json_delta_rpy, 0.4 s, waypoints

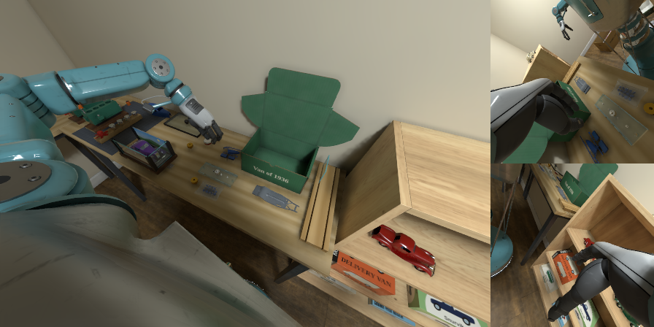R 200 -440 861, 0 0 -100, 77 64 1, 96, tips 15 -12 123, 21 106 124, 4 106 125. L 415 378 969, 21 -3 -98, -3 100 -4, 16, tips 15 -31 125, 21 -62 125, 4 -62 125. Base. Head 35 50. Camera 140 44 1334, 53 37 -77, 57 -82 0

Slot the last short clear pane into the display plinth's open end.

{"right": {"position": {"x": -0.1, "y": -0.1, "z": 0.0}}, "left": {"position": {"x": 74.1, "y": -132.6, "z": 2.2}, "rotation": {"roll": 1.4, "pitch": -2.2, "yaw": 1.8}, "thumb": {"thumb_x": 0.2, "thumb_y": 0.0, "thumb_z": 0.0}, "index": {"index_x": 0.0, "index_y": -0.1, "index_z": 0.0}, "middle": {"middle_x": 0.0, "middle_y": -0.1, "middle_z": 0.0}}, "base": {"forward": -0.1, "left": 0.0, "turn_left": 0.0}, "head": {"pan": -0.1, "tilt": 0.0}}
